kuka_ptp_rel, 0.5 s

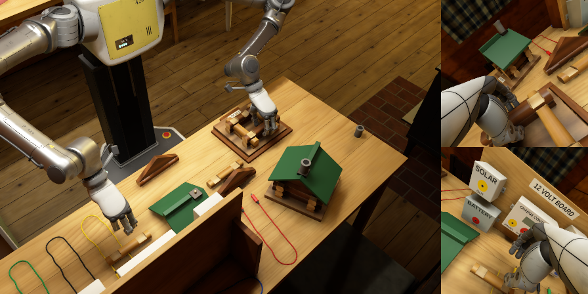R joints 94 83 -112 92 -96 32 -142, 655 -414 157, 0 0 -100, 100 -2 0, 37, tips 14 24 134, 26 77 136, 7 77 135, -11 43 71. L joints 56 60 -80 125 26 -72 90, 600 190 61, 2 0 -100, -100 0 -2, 37, tips 14 -24 134, 25 -77 136, 7 -77 135, -11 -44 70. Torso joints 728. Base. Camera 1281 -606 1194, -48 42 -77, 66 75 0

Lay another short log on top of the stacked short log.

L: PTP_REL {A1 2.02, A2 1.68, A3 1.42, A4 1.92, A5 3.80, A6 0.43, A7 -2.39}
